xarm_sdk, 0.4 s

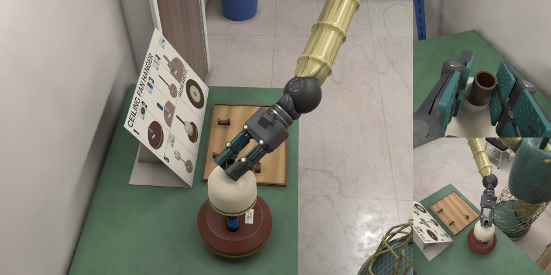R 573 409 297, 32 85 -42, 94 -34 1, 29. Camera 176 955 1181, 42 -50 -76, -82 -57 -8
arm.set_servo_cartesian([572.6, 409.4, 296.8, 178.9, -65.3, 70.9])
arm.set_gripper_position(221)

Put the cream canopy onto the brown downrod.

arm.set_servo_cartesian([572.8, 409.0, 224.1, 179.1, -65.3, 70.6])
arm.set_gripper_position(0)
